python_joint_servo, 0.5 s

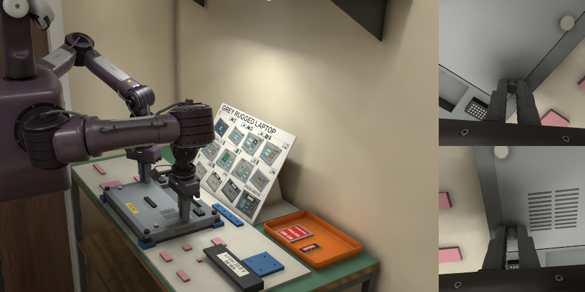R joints 97 23 -109 101 -73 3 164, 445 -68 843, 0 0 -100, -6 100 0, 12. L joints 112 45 -129 115 -63 4 -169, 425 213 844, 1 0 -100, -59 81 0, 11. Torso joints 684. Base. Camera -70 -1274 1564, 43 83 -36, 89 -46 1
right.servo_j([1.691, 0.410, -1.904, 1.762, -1.271, 0.052, 2.858])
right.gripper.move(0.012)
left.servo_j([1.953, 0.794, -2.248, 2.005, -1.102, 0.069, -2.941])
left.gripper.move(0.011)
torso.move(0.684)
base.move(0.000, 0.000, 0.000)

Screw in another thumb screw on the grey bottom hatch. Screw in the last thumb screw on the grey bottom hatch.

right.servo_j([1.687, 0.410, -1.900, 1.761, -1.275, 0.050, 2.884])
right.gripper.move(0.023)
left.servo_j([1.955, 0.795, -2.249, 2.008, -1.101, 0.071, -2.967])
left.gripper.move(0.023)
